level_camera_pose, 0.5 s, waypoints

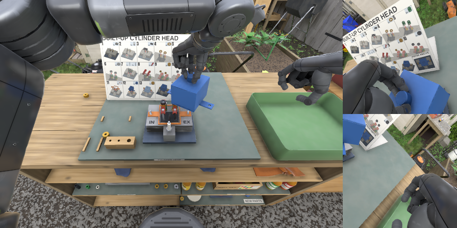R 324 248 298, 0 100 0, -26 0 97, 19, tips 16 23 106, 17 71 107, 7 43 74, -10 40 66, -22 39 59. L 61 242 385, 1 100 0, 42 -1 -91, 17, tips 15 -29 124, 25 -62 126, 6 -61 125, -10 -42 56, -22 -41 51. Base. Head 0 45. Camera 495, 0 73 68, 100 0 0
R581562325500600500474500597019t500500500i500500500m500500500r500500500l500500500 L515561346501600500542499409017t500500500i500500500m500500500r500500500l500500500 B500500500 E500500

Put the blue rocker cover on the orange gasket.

R581562325500600500474500597020i500500501 L498560348500600500583500444002t503473489i497515495m500513495
